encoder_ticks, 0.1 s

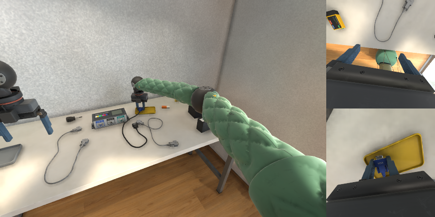R joints 86 17 -94 47 -95 79 -126, 1078 -156 19, 10 -4 -99, -40 -92 0, 33. L joints 98 61 -85 120 98 -98 59, 658 295 234, 0 0 -100, 0 -100 0, 110. Torso joints 635. Camera 151 -25 567, 82 -27 -51, -31 -95 1
3024,2240,979,2578,973,2950,614,33,3158,2743,1076,3409,3166,936,2721,110,635

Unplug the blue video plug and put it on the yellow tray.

3024,2239,979,2575,973,2951,613,48,3158,2743,1076,3409,3166,936,2721,110,635
